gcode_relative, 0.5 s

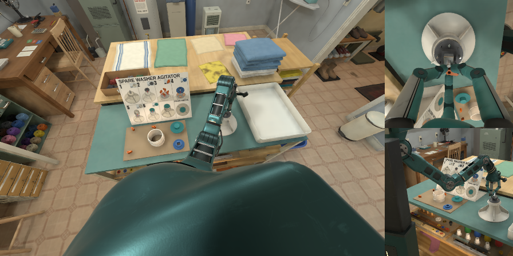R 418 -443 157, -1 0 -100, -41 91 0, 10, tips 0 -11 152, 11 7 152, -14 8 152. Camera 88 -34 767, 43 -26 -86, -51 -86 0

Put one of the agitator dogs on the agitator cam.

G91 G1 X0.9 Y0.6 Z-5.9 A0.0 B0.0 C0.0 S0.0
